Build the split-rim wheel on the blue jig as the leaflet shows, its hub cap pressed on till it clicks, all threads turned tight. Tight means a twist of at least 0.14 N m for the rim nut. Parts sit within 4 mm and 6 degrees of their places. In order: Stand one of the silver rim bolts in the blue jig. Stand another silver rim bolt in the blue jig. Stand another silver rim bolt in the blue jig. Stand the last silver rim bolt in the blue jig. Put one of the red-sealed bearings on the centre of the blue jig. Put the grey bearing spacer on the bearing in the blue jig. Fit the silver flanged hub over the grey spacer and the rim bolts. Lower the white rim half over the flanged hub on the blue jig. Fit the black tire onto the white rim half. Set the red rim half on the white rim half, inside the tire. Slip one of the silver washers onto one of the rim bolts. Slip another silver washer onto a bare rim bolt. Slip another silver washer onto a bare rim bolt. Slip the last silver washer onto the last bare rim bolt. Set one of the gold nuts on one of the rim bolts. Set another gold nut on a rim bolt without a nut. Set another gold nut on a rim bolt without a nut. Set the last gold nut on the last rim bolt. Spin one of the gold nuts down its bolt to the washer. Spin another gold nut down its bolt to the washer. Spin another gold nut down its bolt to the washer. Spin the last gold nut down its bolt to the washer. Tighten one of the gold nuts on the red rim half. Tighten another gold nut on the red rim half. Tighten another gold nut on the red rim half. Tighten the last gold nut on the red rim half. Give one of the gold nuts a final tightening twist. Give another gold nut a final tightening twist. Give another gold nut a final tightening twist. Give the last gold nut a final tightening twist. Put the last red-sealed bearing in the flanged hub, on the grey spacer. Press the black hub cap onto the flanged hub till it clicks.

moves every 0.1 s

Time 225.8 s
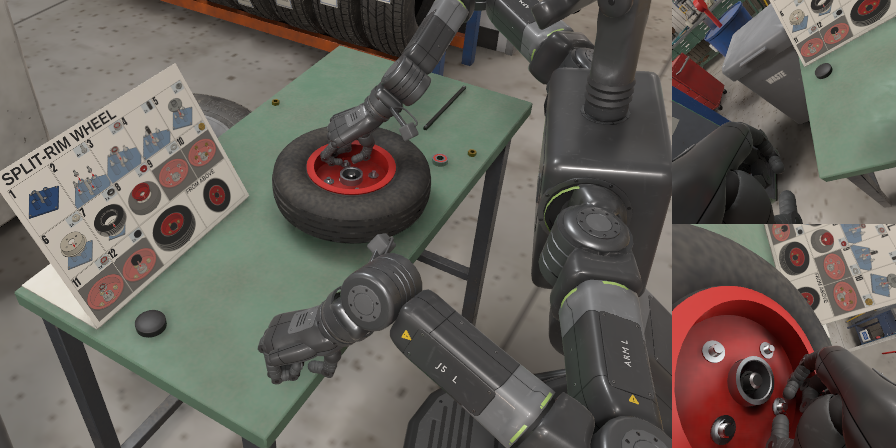C542 R503720538495597523402500478009t517530607i518563607m506545563r490543556l478542551e571649596 L487695389500600500597500476009t518470606i518435608m506457574r490460566l478461559e569667336

Rm500499505r500500503l500500503
Ri499501500m500500506r500499504l500499503
Rm500500506r500496505l501498505
Rm500500506r500498506
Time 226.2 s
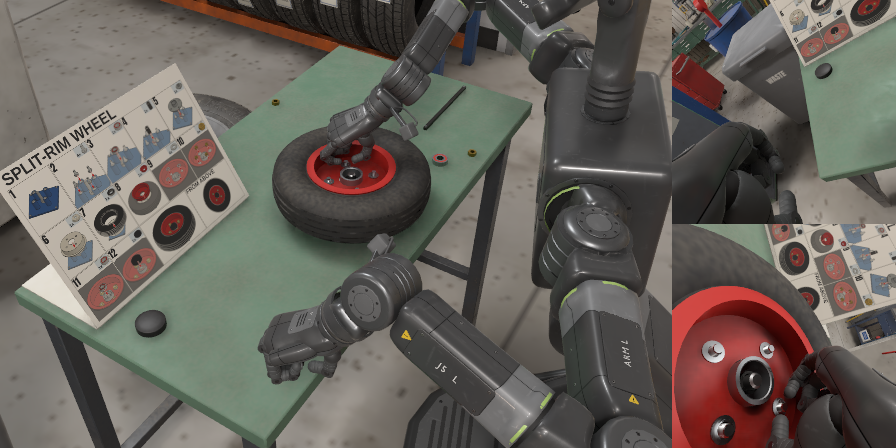C542 R503720538495597523402500478010t517529607i518564607m506544570r490540561l479540556e571649596 L487695389500600500597500476009t518470606i518435608m506457574r490460566l478461559e569667336

Rl500500503
Rr500501503l500500502
Rm500500501r500500502
hold
R500489500l500499501
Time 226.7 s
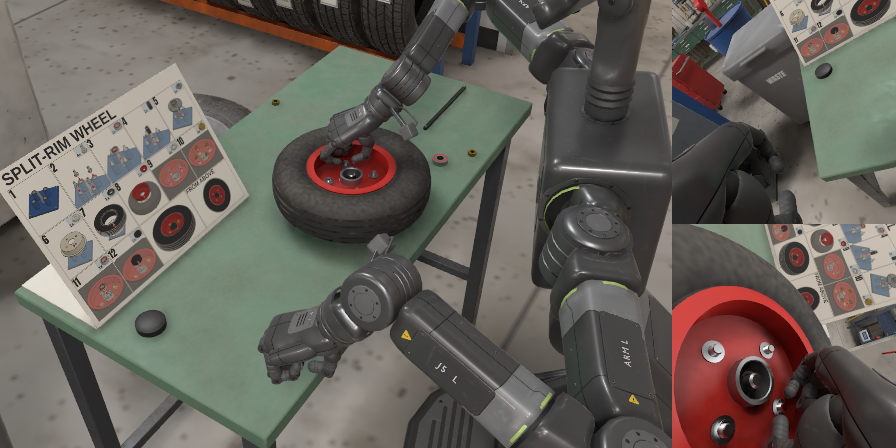C542 R503720538495597523402500478010t517529607i518565607m506544574r490540566l479540559e571649596 L487695389500600500597500476009t518470606i518435608m506457574r490460566l478461559e569667336

R500472498
R500465487499499500500
R500470470497499500500i500501500
R498482456496498499500t500499499e473482478
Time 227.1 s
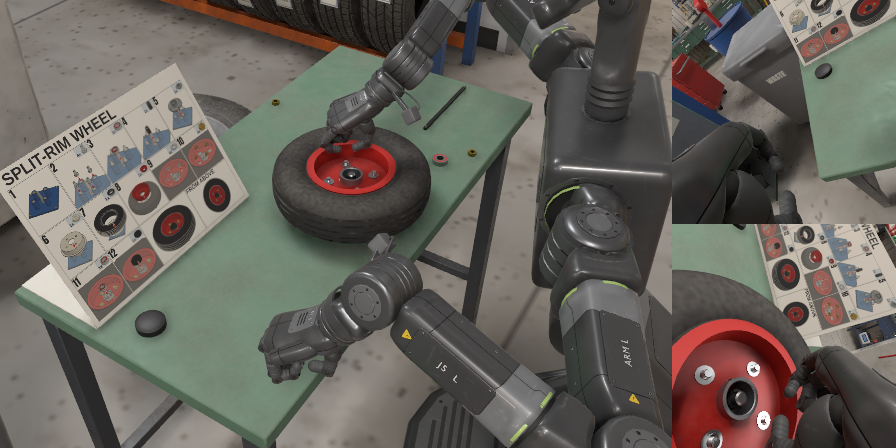C542 R503709532494598521403499477010t517529607i518565607m506544574r490540566l478539559e569643594 L487695390500600500597500476009t518470606i518435608m506457574r490460566l478461559e569667336

R497494450496498498500e466487474
R498501449496497498500t500499500e464493470
R499503448495497499500i500501500e465498469
R498501449495498499500t500499500e467497466
